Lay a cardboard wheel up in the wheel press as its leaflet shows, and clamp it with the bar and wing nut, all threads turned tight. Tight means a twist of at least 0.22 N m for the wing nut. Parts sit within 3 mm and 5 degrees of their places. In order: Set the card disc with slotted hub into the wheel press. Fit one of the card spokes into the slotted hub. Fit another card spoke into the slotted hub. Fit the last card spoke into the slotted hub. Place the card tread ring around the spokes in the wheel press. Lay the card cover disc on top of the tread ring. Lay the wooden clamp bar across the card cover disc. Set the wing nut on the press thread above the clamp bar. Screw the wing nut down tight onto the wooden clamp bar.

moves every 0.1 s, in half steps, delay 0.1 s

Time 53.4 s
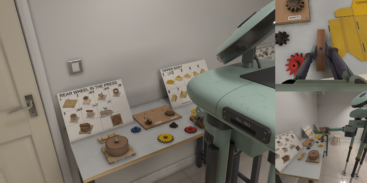C522 R582680546482584550594500533026e658633452

hold
R500498500
R499484498
R492456495500498500500
R480432491500492500500
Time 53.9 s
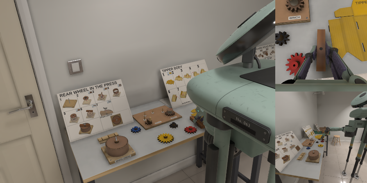C522 R582679546482585550594500533026e658632452

R454430479500482500500
R429442469500472500500
R411454459500464500500
R405460458500462500500
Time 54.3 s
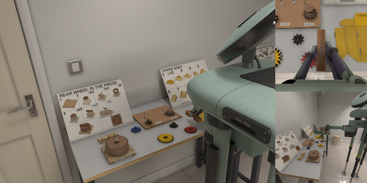C522 R571665541475584547588500547026e656624457

R402462458500460500500
R404464456500460500500
R404462456501460502500
R401462456501460502500
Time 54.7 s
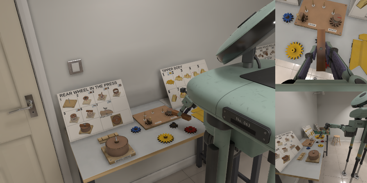C522 R553658533465585540574500567026e652621465

R400462454498460501500
R403464455498460501500
R401466456500458500500
R400474454501458502500
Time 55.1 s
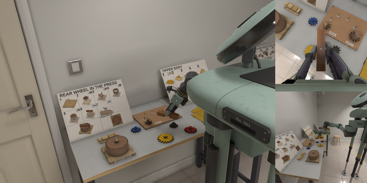C522 R530649522453585526548500588026e641617481

R400486454499460503500
R397498454499460503500
R397506454500458500500
R399508452500458500500
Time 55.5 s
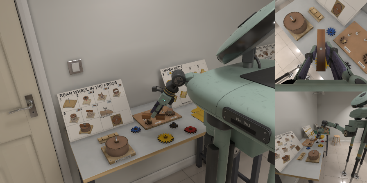C522 R511647514448584513524500597026e630616491

R399508452501458502500
R399508452501458502500
R399506452500460500500
R399506452498460501500
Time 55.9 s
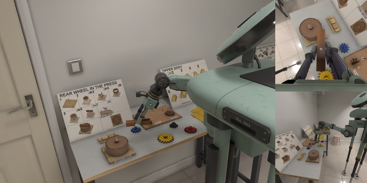C522 R490648504447585497493500600026e611617503

R400510454499460503500
R410512458501462502500
R429522467501472502500
R450532477501480502500
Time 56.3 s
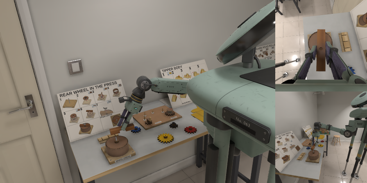C522 R469650495450585481465500594026e588619510

R476530489
R492520498
R501508502500500500500
hold
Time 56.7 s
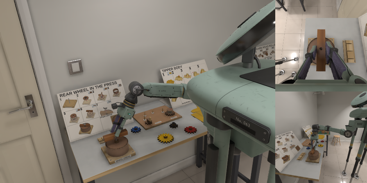C522 R463656491451584477457500590026e581623512

hold
R500500500
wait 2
R500502500
R500504500498500501500
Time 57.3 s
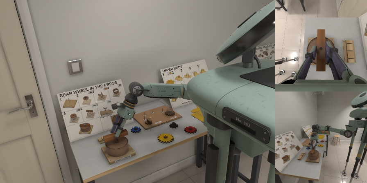C522 R463656491452584477456500590026e581623512

R501510502
R501516502
R500518500500498500500
R500520500
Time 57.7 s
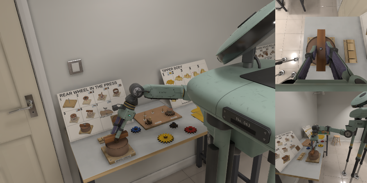C522 R463659492451584476456500590026e581624512

R500522500
R500520500
R500514500
R502510499
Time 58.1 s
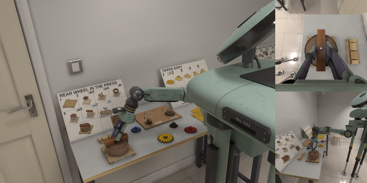C522 R463663492452584476456500590026e581627512

hold
R500502500
hold
hold
R500502500500500500514
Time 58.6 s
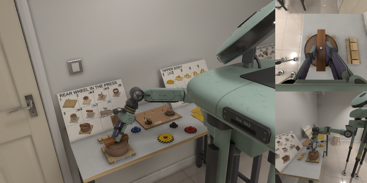C522 R463664492452584476456500590026e582627512

R500498500
R500492500
R500480500
R507458503
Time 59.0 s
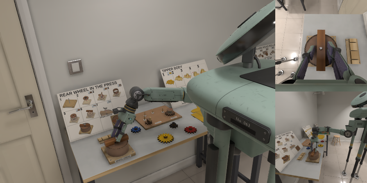C522 R463662492452584476456500590040e582627512

R518442510502502499510
R544448524502502496500
R570468536502502492500
R588488546501504490500
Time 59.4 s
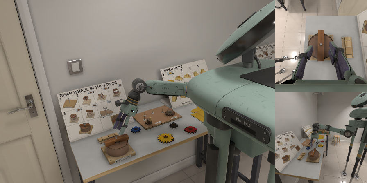C522 R469653495453585477457500590050e585622511

R595496549501504490500
R597498550503504489500
R600498550503504489500
R601498552503504489500
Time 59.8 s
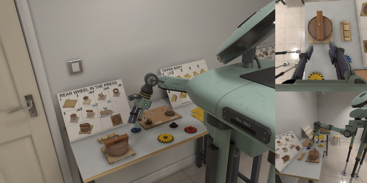C522 R489651505458589480460502591050e599620508

R599500551503504489500
R599500551503504489500
R599500551503504489500
R599498551504504488500
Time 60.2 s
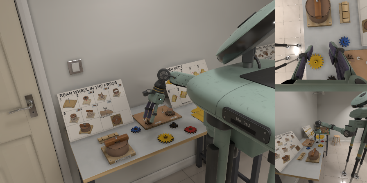C522 R510651516464592483463503593050e614620502

R599498551503504486500
R600498553503504486500
R599500551503504489500
R599504551504506491500
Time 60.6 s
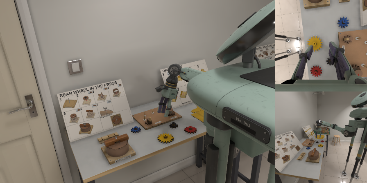C522 R533651528472595486466504594050e626619494

R600506550504506488500
R599510551504504488500
R596514551503504489500
R600518553503506489500
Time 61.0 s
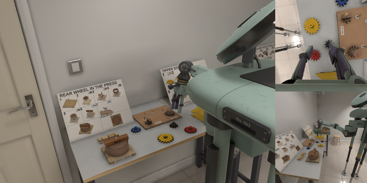C522 R551652537478597489469504595050e632618490

R600516550505506490500e525486475
R599516551505504490500e524472471
R599516551505504490500
R597516550505504490500
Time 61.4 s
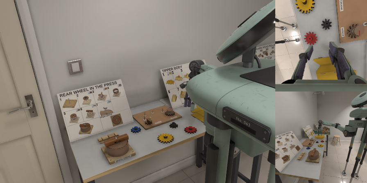C522 R575656549485599492474503596050e638615483

R599516551505506490500
R599516551504506488500
R597514550504506488500
R596516551505504490500
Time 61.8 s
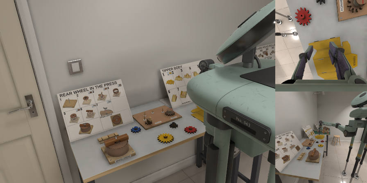C522 R593659558491599495477503597050e639615482

R597516552505504490500
R593516550505504490500
R582512543506504491500
R556508529505504492500
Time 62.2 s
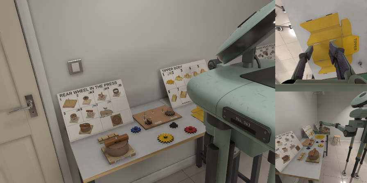C522 R613662568497600498480502598050e638615483

R532504517504502495500
R510502508
hold
hold
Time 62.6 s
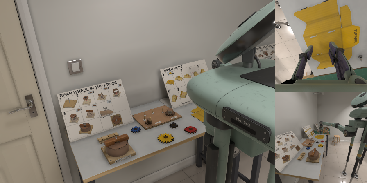C522 R619663572500600500481500598050e637615484

hold
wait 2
B504496500
B512489500
B521480500
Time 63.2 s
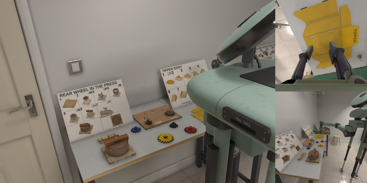C522 R620662573500600500481500598050e637615484

B528472499
R501502502 B533466499
B537462499
B538461500
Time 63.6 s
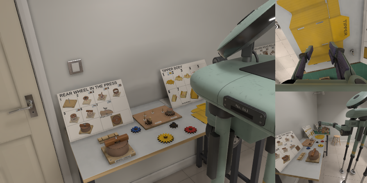C522 R627663589500600500482500598050e643615498

B538462500
B535465499
B532469499
B525475500
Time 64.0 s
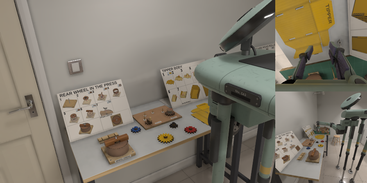C522 R635663609500600500482500598050e652615519

B516483500
B508492500
hold
hold
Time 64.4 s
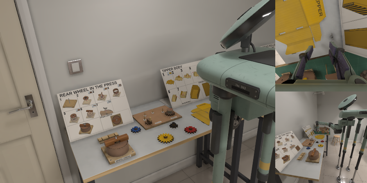C522 R639663617500600500482500598050e656615529

hold
hold
hold
hold
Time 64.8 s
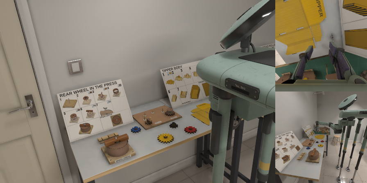C522 R638663617500600500482500598050e656615529

R497504507
R492510514500500500494
R481526533
R473538548
R472548549
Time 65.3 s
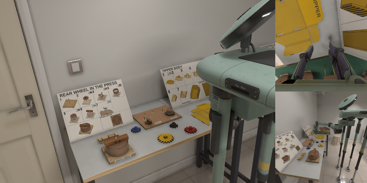C522 R637665620500600500482500598046e653616532

R476548541
R486534526
R493518511
R498508501
